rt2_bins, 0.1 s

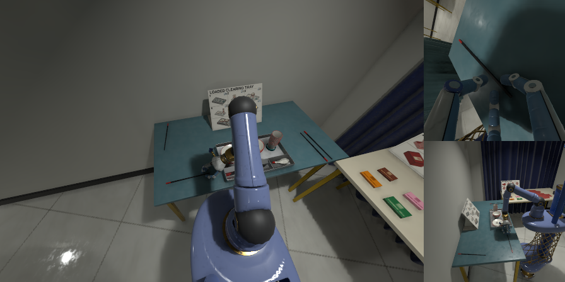R 405 84 806, -1 74 -67, 1 -67 -74, 26, tips 0 -21 147, 18 10 147, -18 10 147. Base. Camera 14 134 1601, 61 -14 -78, -23 -97 0

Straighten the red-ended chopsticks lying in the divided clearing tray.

0 128 127 133 128 128 128 209 128 128 128 128 128 128 128 128 128 128 128 128
